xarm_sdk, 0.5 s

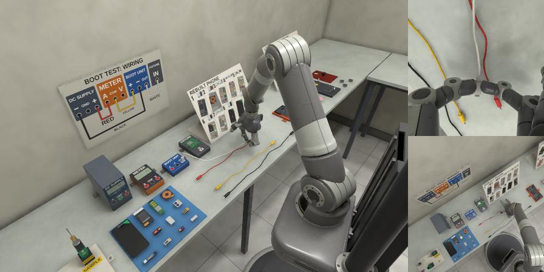R 445 -333 865, 4 -3 -100, 82 -57 5, 5, tips 0 -12 157, 30 114 166, 0 17 159, -30 115 165. Base. Camera 84 592 1721, 43 -64 -63, -85 -52 -6
arm.set_servo_cartesian([444.9, -332.5, 864.5, 177.0, 0.0, 55.3])
arm.set_gripper_position(30)
arm.move_thumb(0.0, -11.6, 157.3)
arm.move_index(30.3, 113.8, 165.5)
arm.move_middle(0.0, 17.2, 159.0)
arm.move_ring(-30.3, 114.5, 165.1)
base.move(0.0, 0.0, 0.0)

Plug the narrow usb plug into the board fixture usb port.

arm.set_servo_cartesian([447.4, -329.1, 878.3, 176.9, -1.0, 55.3])
arm.set_gripper_position(0)
arm.move_thumb(0.0, -3.3, 152.5)
arm.move_index(30.3, 109.6, 168.9)
arm.move_middle(0.0, 4.3, 153.1)
arm.move_ring(-30.3, 109.2, 168.6)
base.move(0.2, 0.0, 0.0)
